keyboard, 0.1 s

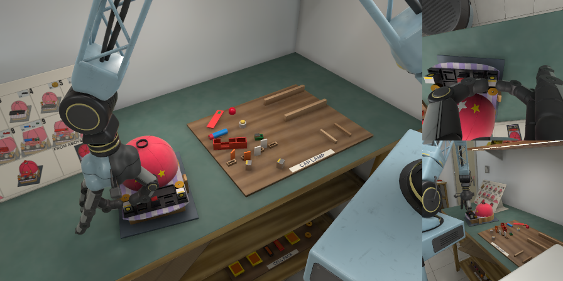R -229 583 481, 0 100 0, -96 0 -28, 13, tips 0 -20 155, 30 103 173, 0 16 157, -30 95 176. Camera 656, -4 64 77, 100 6 0

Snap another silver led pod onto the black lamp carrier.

> r4 x13
